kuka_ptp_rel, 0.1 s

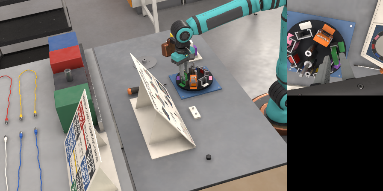R joints -16 -2 102 0 80 68, 611 163 960, 0 0 -100, 78 63 0, 21. Camera 632 1679 2041, 10 -78 -62, -99 -3 -12

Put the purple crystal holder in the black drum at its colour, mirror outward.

PTP_REL {A1 0.17, A2 -0.35, A3 -0.85, A4 -0.55, A5 0.85, A6 -0.11}
